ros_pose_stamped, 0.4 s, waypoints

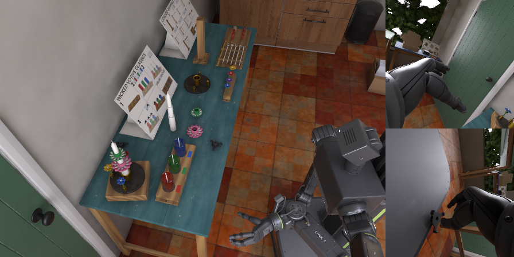R 169 -31 311, 54 0 -84, 5 100 3, 16, tips 13 20 104, 13 60 106, 5 37 62, -8 34 56, -18 33 50. L 540 234 1050, 91 -33 -26, -39 -90 -21, 81, tips 13 10 103, 18 -89 104, 3 -89 105, -11 -90 102, -24 -88 86. Base. Camera 652 610 2066, 2 -62 -78, -100 4 -5
right_pose: {position: {x: 0.1687, y: -0.0307, z: 0.3110}, orientation: {x: 0.026, y: 0.958, z: 0.009, w: 0.284}}
right_gripper: {position: 0.0164}
right_thumb: {thumb_x: 0.0126, thumb_y: 0.0196, thumb_z: 0.1040}
right_index: {index_x: 0.0131, index_y: 0.0604, index_z: 0.1059}
right_middle: {middle_x: 0.0051, middle_y: 0.0367, middle_z: 0.0622}
right_ring: {ring_x: -0.0082, ring_y: 0.0336, ring_z: 0.0558}
right_little: {little_x: -0.0180, little_y: 0.0332, little_z: 0.0500}
left_pose: {position: {x: 0.5401, y: 0.2344, z: 1.0498}, orientation: {x: 0.762, y: -0.224, z: 0.607, w: 0.040}}
left_gripper: {position: 0.0806}
left_thumb: {thumb_x: 0.0127, thumb_y: 0.0103, thumb_z: 0.1033}
left_index: {index_x: 0.0177, index_y: -0.0890, index_z: 0.1043}
left_middle: {middle_x: 0.0033, middle_y: -0.0895, middle_z: 0.1053}
left_ring: {ring_x: -0.0105, ring_y: -0.0901, ring_z: 0.1021}
left_little: {little_x: -0.0236, little_y: -0.0879, little_z: 0.0857}
base: {forward: 0.0000, left: 0.0000, turn_left: 0.000}

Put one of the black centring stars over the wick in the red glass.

right_pose: {position: {x: 0.1569, y: -0.0304, z: 0.3011}, orientation: {x: 0.004, y: 0.954, z: 0.001, w: 0.301}}
right_thumb: {thumb_x: 0.0125, thumb_y: 0.0198, thumb_z: 0.1040}
right_index: {index_x: 0.0136, index_y: 0.0606, index_z: 0.1063}
right_middle: {middle_x: 0.0051, middle_y: 0.0369, middle_z: 0.0621}
right_little: {little_x: -0.0178, little_y: 0.0334, little_z: 0.0493}
left_pose: {position: {x: 0.5400, y: 0.2344, z: 1.0498}, orientation: {x: 0.761, y: -0.224, z: 0.607, w: 0.040}}
base: {forward: -0.0001, left: 0.0000, turn_left: 0.000}
